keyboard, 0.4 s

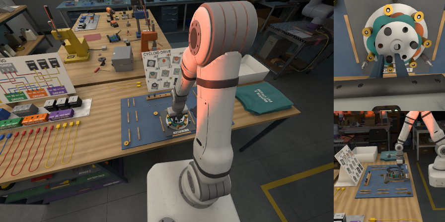R 60 645 431, 0 100 1, 96 0 29, 22. Base. Head -6 52. Camera 708, 0 79 62, 100 0 0

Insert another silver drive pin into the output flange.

> a2 r19 w3
